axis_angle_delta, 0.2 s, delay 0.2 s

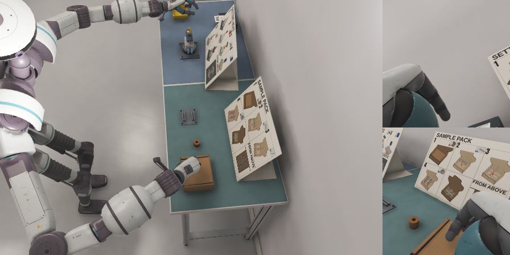R 698 -293 121, -11 42 -90, 93 35 5, 32, tips 22 22 154, 22 94 155, 9 54 92. L 846 758 144, 82 1 -57, -55 -19 -81, 8, tips 22 -38 153, 23 -78 155, 8 -54 93. Base. Camera 659 -893 1393, 6 53 -84, 100 -10 0

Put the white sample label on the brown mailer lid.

right position: 0.0 0.0 0.0; gripper: 3.1; thumb: 0.0 -0.1 0.0; index: 0.0 -0.1 0.0; middle: 0.0 0.0 0.0
left position: 0.0 0.0 0.0; gripper: 0.8; thumb: 0.0 0.0 0.0; index: 0.0 -0.1 0.0; middle: 0.0 0.0 0.0
base: 2.6 -0.1 0.0
